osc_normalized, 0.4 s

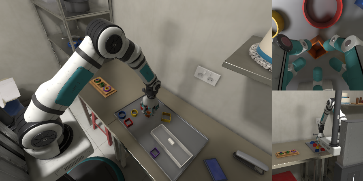R 594 -20 860, 0 0 -100, 34 -94 0, 44, tips 0 -30 147, 28 -9 146, 17 24 146, -17 24 146, -28 -9 146. Base. Camera 140 -377 1595, 49 54 -69, 76 -65 3

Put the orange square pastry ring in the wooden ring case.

[0.004, -0.003, -0.131, 0.000, 0.000, 0.000, 0.44, 0.000, 0.000, 0.000, 0.000, 0.000, 0.000, 0.000, 0.000, 0.000, 0.000, 0.000, 0.000, 0.000, 0.000, 0.000, 0.000, 0.000, 0.000]
